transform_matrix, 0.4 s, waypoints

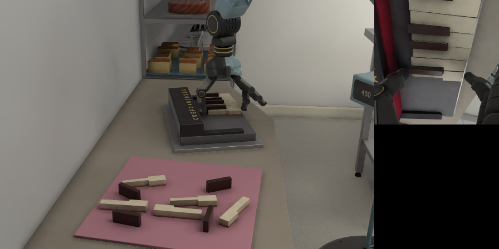R 442 -401 69, -2 1 -100, -97 23 3, 118, tips 0 -71 176, 30 123 158, 0 70 178, -30 126 156. Base. Camera 1117 880 610, -36 -85 -39, -92 39 0
matrix: -0.230 -0.973 -0.023 0.442 -0.973 0.230 0.013 -0.401 -0.008 0.026 -1.000 0.069; gripper: 0.118; thumb: 0.000 -0.071 0.176; index: 0.030 0.123 0.158; middle: 0.000 0.070 0.178; ring: -0.030 0.126 0.156
base: 0.000 0.000 0.000

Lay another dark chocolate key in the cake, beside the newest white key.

matrix: -0.156 -0.987 -0.022 0.456 -0.988 0.156 0.010 -0.388 -0.006 0.024 -1.000 0.115; gripper: 0.092; thumb: 0.000 -0.059 0.176; index: 0.030 0.125 0.156; middle: 0.000 0.054 0.178; ring: -0.030 0.125 0.157
base: 0.000 0.000 -0.001
